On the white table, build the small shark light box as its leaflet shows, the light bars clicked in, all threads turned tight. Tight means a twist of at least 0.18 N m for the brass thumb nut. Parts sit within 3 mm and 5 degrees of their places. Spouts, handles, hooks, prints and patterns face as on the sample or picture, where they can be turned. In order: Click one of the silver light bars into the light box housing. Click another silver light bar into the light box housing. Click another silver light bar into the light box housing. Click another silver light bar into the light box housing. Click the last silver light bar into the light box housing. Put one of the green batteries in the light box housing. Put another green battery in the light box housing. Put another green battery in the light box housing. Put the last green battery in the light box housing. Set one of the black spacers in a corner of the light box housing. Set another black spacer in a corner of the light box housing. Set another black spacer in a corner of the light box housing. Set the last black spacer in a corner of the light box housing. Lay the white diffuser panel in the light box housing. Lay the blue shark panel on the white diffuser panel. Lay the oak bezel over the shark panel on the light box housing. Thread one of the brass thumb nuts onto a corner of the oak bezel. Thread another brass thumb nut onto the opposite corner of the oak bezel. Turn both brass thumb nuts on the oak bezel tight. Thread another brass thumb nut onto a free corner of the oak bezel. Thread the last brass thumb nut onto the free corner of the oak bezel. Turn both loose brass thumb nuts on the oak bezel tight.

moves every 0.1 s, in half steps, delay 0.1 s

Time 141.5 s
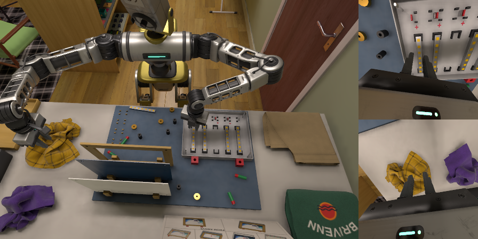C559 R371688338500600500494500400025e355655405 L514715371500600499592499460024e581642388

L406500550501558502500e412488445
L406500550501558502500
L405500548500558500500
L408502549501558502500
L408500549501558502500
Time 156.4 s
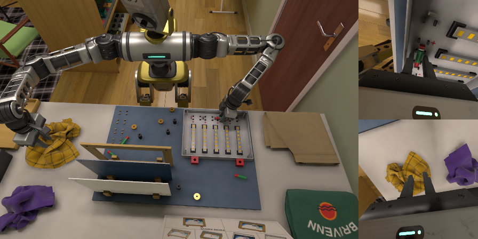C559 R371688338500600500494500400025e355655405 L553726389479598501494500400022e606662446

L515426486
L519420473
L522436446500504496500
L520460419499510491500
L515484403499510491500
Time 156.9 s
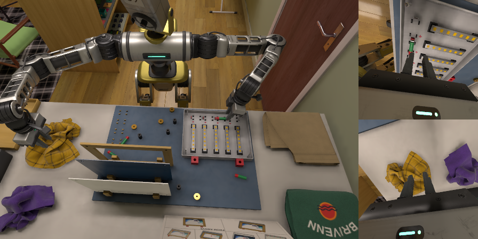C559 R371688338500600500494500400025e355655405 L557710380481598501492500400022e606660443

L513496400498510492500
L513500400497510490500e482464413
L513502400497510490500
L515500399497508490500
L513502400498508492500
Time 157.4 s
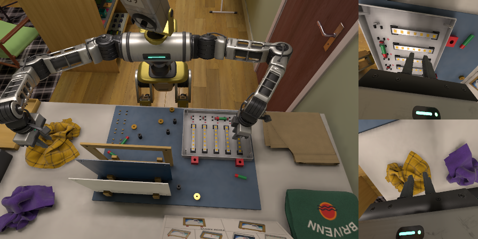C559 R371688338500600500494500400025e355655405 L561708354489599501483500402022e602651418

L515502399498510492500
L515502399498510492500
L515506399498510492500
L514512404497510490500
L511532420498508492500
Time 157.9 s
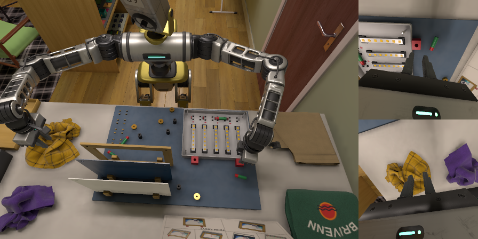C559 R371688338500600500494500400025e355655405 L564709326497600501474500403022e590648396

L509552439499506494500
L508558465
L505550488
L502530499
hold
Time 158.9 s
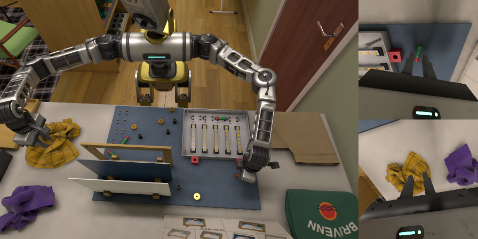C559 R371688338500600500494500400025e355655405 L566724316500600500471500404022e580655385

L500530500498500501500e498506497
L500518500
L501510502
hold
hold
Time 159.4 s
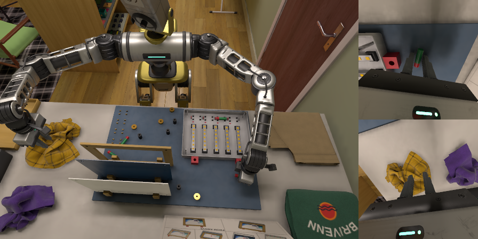C559 R371688338500600500494500400025e355655405 L566729316500600500471500404022e580656384

L500500500500500500477
hold
hold
hold
L500496500
L501476502
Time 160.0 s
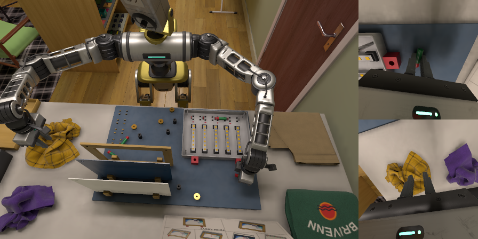C559 R371688338500600500494500400025e355655405 L566729316500600500471500404012e580656384

L501454509
L500444535500496500500
L501448564500494500500
L504468586502492499500
L503488596503490501500
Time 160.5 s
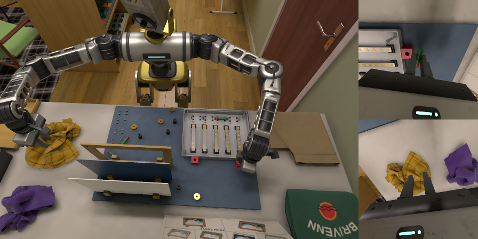C559 R371688338501600500494500400025e355655405 L566717325500600499473499404012e587651391

L503498600501490502500
L503500600501490502500
L503500600502490499500
L503500600502490499500
L501500601501490502500
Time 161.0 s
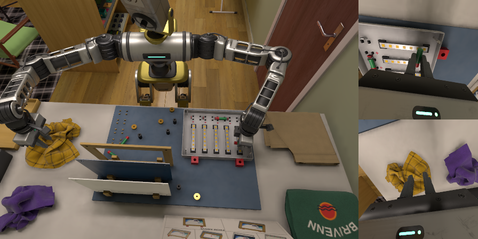C559 R371688338501600500494500400025e355655405 L567717352500600499483499402012e600652413

L501502601501490502500
L503502600502490499500
L504502597502492499500
L502508591501492502500
L501518578501492502500e495532584
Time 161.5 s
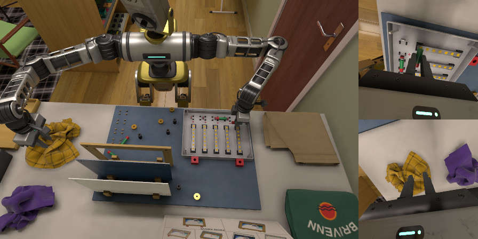C559 R371688338501600500494500400025e355655405 L568717378500600499491499400012e606659438

L502530552
L500534523502498499500
L501524509
hold
L500502500
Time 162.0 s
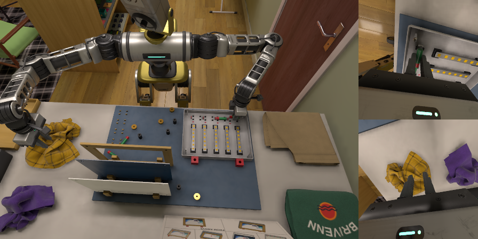C559 R371688338500600500494500400025e355655405 L568724388500600500494500400012e605663450

hold
hold
L500506500
L500514500
L500516500
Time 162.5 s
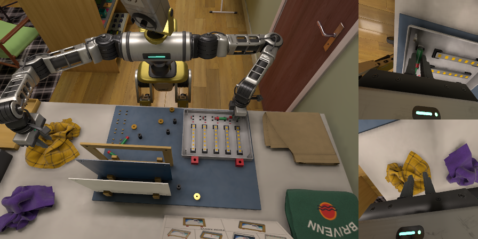C559 R371688338500600500494500400025e355655405 L568725388500600500494500400012e605663450

L502516499
L500518500
L501522502
L500530504503500501500
L501532506
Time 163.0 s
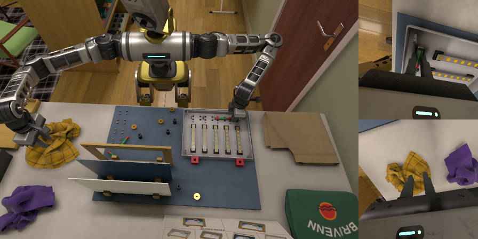C559 R370688338501600500494500400025e355655405 L568728388500600500494500400012e605663449

L501528506
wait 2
L500514504
L501506502501500502510
L500504500
hold
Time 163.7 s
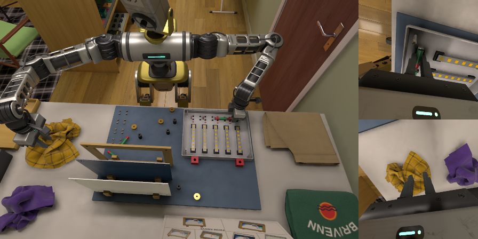C559 R370688338501600500494500400025e355655405 L568728388500600500494500400012e605663449

L500500500
hold
hold
R525516504495510491500 L500472500
R553534508490520483500 L501440497
R575548514486526476500 L502414487
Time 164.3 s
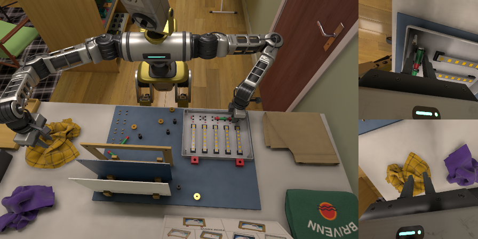C559 R373689338503600499491499400025e354656406 L568727388500600500494500400022e605663449

R591556517485530470500 L505406474
R598560517484532465500 L513416446
R600558516485532462500 L520430423
R600558516489532460500 L525444407
R597558515490530459500 L526454402500500500503
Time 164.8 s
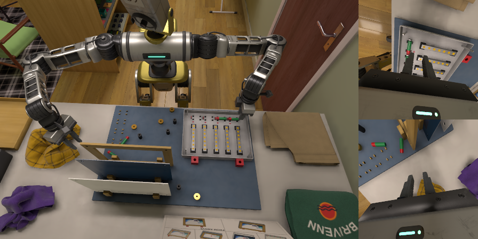C559 R396703342527595481463492407025e350661417 L571704377500600500494500400022e606659440

R588558511492526463500 L525460400e485456419
R575556505494522469500 L525460400
R556550497496512481500 L527456399499500498500
R537542492 L524462405
R519526493 L519468422
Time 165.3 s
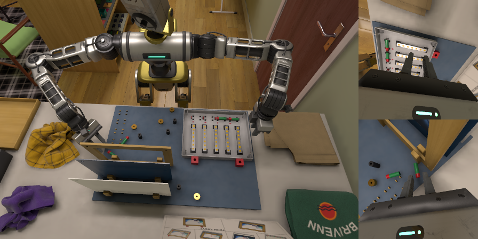C559 R418719344547582467443500418025e349666418 L578691348499600501494501400025e600646413

L514478445
L509490472
L504498491
hold
hold
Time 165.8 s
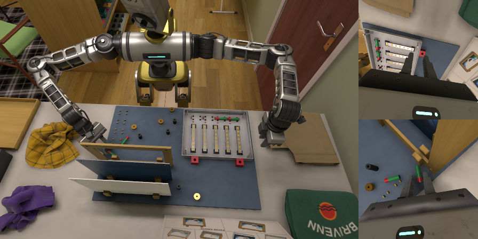C559 R420721344547582467443500418025e350667418 L581687338500600500494500400025e596644407

R506512494
R515526489e509506479
R516530488
R513524490
R509516495
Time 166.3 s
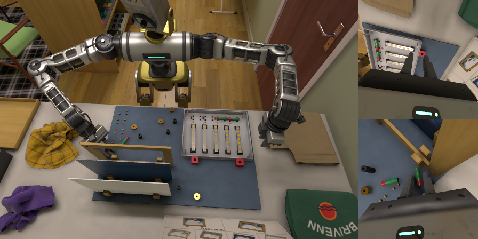C559 R422726341547582467443500418025e351669414 L581687338500600500494500400025e597644407

R503508498
R502502499
hold
hold
R500500500500500500476
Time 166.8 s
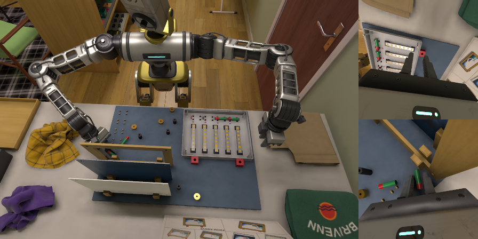C559 R423728341547582467443500418025e352669413 L581687338500600500494500400025e597644407

hold
hold
hold
R498496501
R487476510
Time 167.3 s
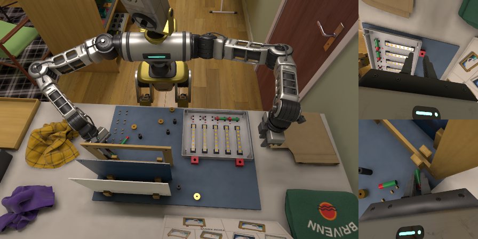C559 R423728341547582467443500418013e352669413 L581687338500600500494500400025e597644407

R483454522500498500500
R508444537500494500500
R543448547500490500500
R576468546500488500500
R596488541500486500500
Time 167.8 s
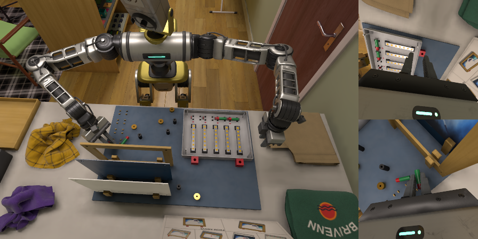C559 R430716351549582470448500414013e350666416 L581687338500600500494500400025e597644407

R603500537500486500500
R604500536500486500500e538518429
R605500538502486499500e545518425
R605500538500488500500e554518422
R604500539499488498500
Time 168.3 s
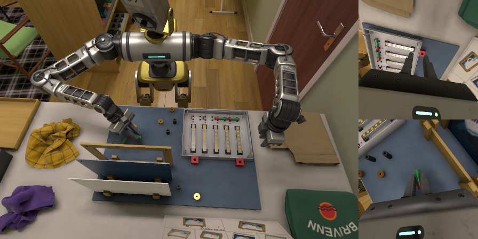C559 R455716359552582476458500409013e358670401 L581687338500600500494500400025e597644407

R604500539499486498500
R603500537500486500500
R604500536500486500500
R603500537500488500500
R603500537500488500500
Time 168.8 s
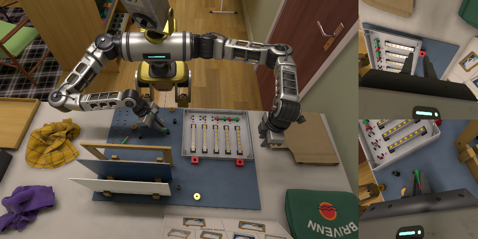C559 R486716370555582483471500404013e384678378 L581687338500600500494500400025e597644407

R603500537500486500500e604508456
R603500537502486499500e607504465
R603500537500486500500e608504474
R603498537499486498500e607504484
R604498539499486498500e607504493
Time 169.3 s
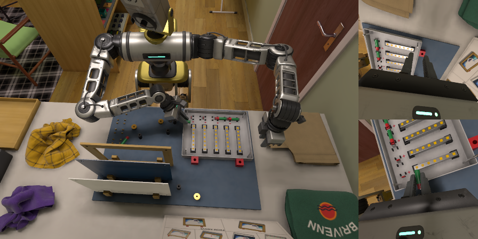C559 R511716379556582490482500402013e408679370 L581687338500600500494500400025e597644407

R603500537499488498500e604500500
R597508536500488500500
R585514531502488499500
R556528521502492499500
R528536509
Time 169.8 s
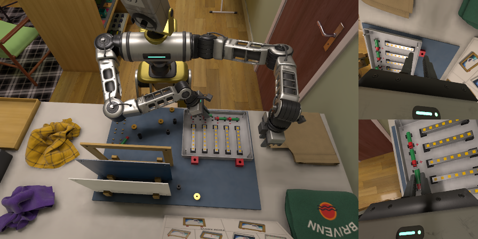C559 R537718389557582496493500400013e435680371 L581687338500600500494500400025e597644407

R509526504499500498500
hold
hold
hold
R501508497500498500500
R501516497
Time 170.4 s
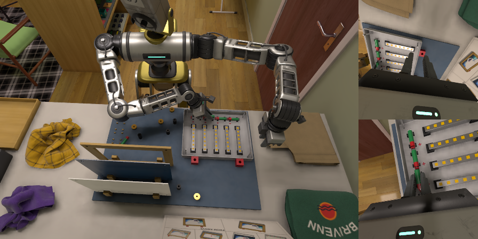C559 R539722389557582496494500400013e438683372 L581687338500600500494500400025e597644407

R500520500
R498520501501500502500
R497522499
R495530499500500504500
R492540498500500507500
